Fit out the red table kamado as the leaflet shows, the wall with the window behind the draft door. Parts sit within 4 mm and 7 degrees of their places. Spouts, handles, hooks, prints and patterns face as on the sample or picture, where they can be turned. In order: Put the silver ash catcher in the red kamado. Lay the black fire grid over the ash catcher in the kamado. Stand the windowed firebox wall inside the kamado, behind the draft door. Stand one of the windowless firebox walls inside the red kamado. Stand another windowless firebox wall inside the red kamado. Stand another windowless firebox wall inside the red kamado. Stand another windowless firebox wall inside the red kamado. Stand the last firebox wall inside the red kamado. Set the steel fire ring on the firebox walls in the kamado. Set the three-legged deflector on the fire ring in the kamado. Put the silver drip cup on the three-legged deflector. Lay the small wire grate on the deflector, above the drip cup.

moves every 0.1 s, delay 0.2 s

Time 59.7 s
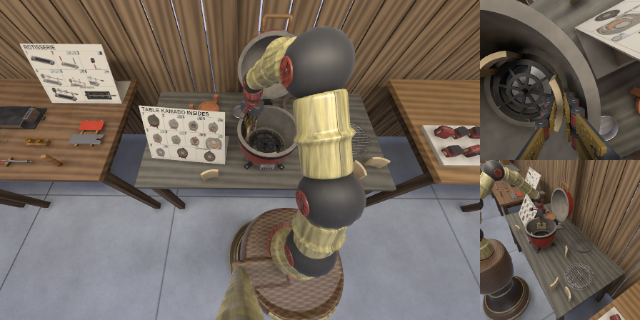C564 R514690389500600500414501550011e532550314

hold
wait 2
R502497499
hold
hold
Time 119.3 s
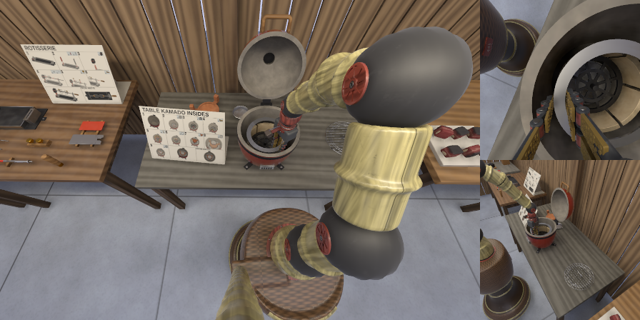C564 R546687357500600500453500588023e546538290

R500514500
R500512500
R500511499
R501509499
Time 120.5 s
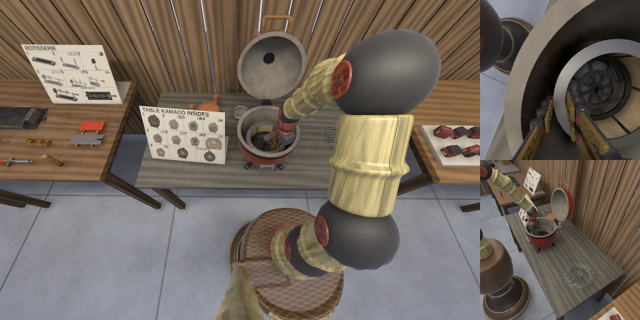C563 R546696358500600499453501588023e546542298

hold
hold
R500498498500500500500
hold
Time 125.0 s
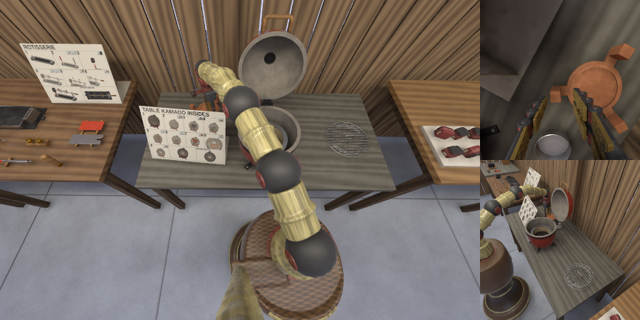C564 R461710434501600500453500588050e503603344

R501500499
R504506496
R507514493500499500500
R507520493500498500500
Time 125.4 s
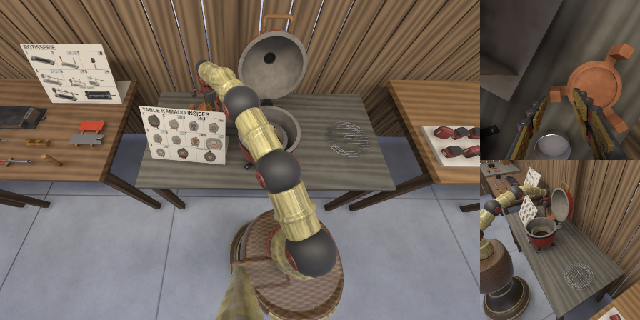C564 R462711434500600500453500588050e503603344

R504523496500499501460
R502521498500500501460
R501516499500500500460
R501507499
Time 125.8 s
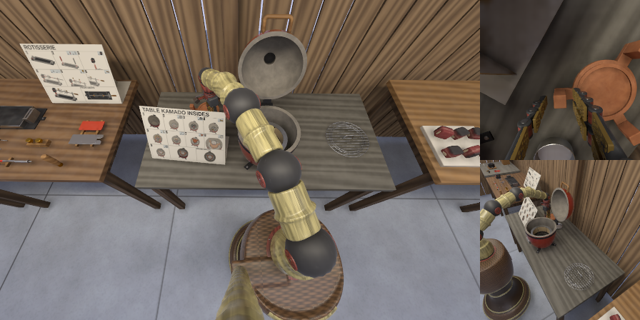C564 R463721432500600500452500588049e503607345

R501500498501500500460
R501497498501500500463
hold
hold
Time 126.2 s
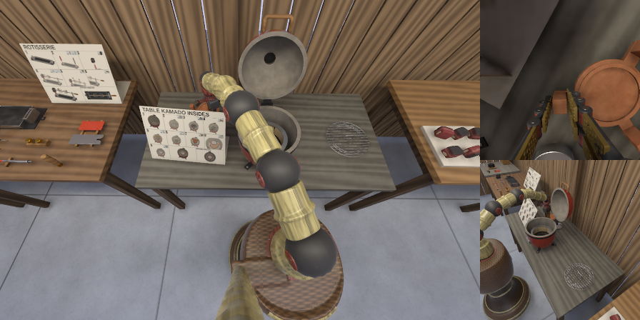C564 R463723432500600500452500588024e503608345

hold
hold
hold
hold
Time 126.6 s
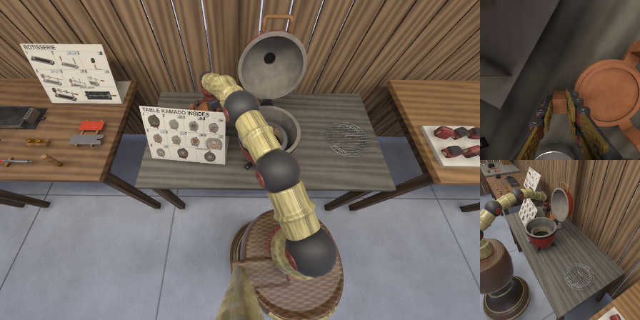C564 R463723432500600500452500588024e503609345

R501497498
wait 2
R501486499
R501474499
R501457502
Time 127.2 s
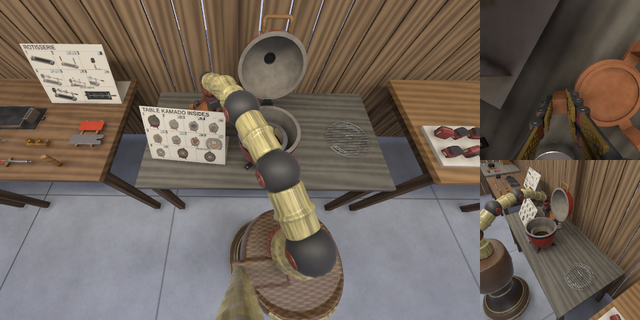C564 R463723432501600500452500588024e503608345

R503444505
R505438509
R508440511502500502500
R511444514502498502500
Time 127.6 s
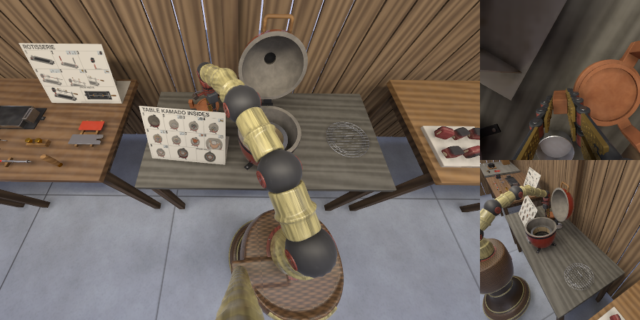C564 R464706433501600498452502588024e505599343

R514444517502497501500
R517445514502494501500
R519446507502491501500
R519446495502488501500
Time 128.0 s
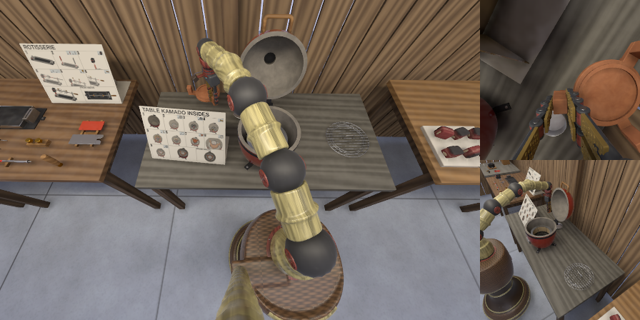C564 R469684439501600498449502586024e509594344

R517447483503485501500
R515450473503483501500
R514453467502482501500
R514457464501482501500
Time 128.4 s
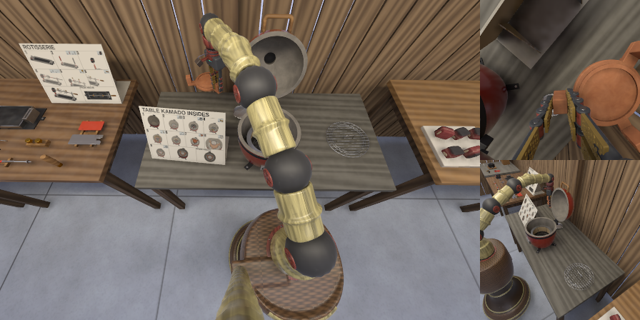C564 R475666436501600498435502576024e512583339

R515461462501482501500
R518463460501482501500
R521465459500482501500
R525468460500482502500
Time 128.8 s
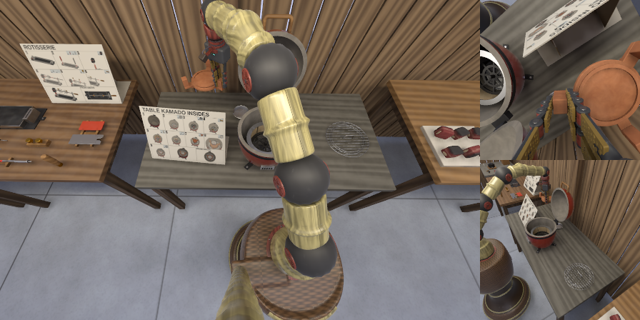C564 R482647420501600500415501552024e519557321

R530473461500483502500
R536479463501483501500
R540485467501483501500
R545493473500483502500
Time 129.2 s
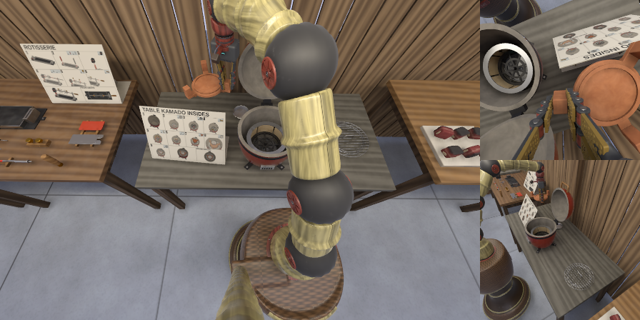C564 R492636404501600500404501527024e528542305

R549499479499483502500
R551506484499483501500
R552510488500482501500
R552514491500482501500
